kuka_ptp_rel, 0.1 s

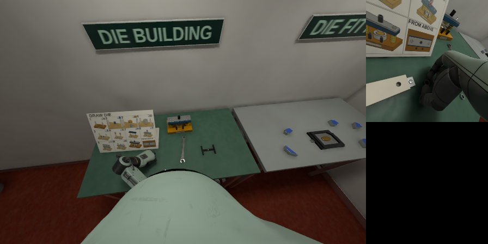R joints -47 0 104 -38 -104 85, 437 198 -2, 0 0 -100, 67 -75 0, 8, tips 23 37 129, 24 76 130, 8 52 90, -14 49 80. Torso joints 723. Base. Head -6 52. Camera 105 -8 846, 61 -6 -79, -10 -99 0

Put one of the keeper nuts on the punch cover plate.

GRIP(4.5)
SET_index({index_x 0.0, index_y -1.9, index_z 0.1})
